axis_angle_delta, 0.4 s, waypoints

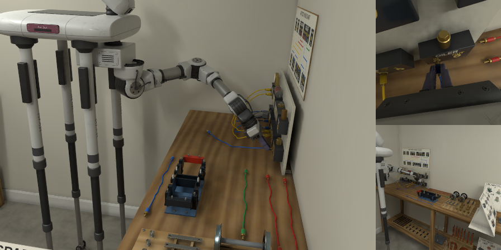R 870 -31 69, 64 -1 -77, -2 -100 0, 12. Base. Camera 740 -1475 717, -14 92 -37, 98 17 4

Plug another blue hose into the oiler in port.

position: 1.3 0.0 -0.1; rotation: 0.00 -1.00 0.05 0.7; gripper: 0.0
